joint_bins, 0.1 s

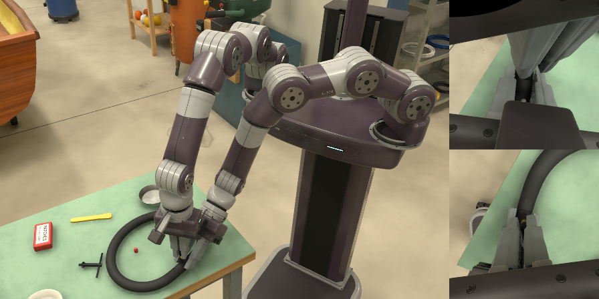R joints -7 54 12 76 0 38 167, 542 -131 70, 0 0 -100, 35 -94 0, 9. L joints -45 62 25 74 55 -37 -20, 531 -131 22, 77 -8 -64, -9 -100 1, 23. Torso joints 784. Base. Camera 1039 325 839, -68 -45 -58, -56 83 0

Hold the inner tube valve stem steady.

128 128 128 128 128 128 128 0 128 128 128 128 128 128 128 0 128 128 128 128
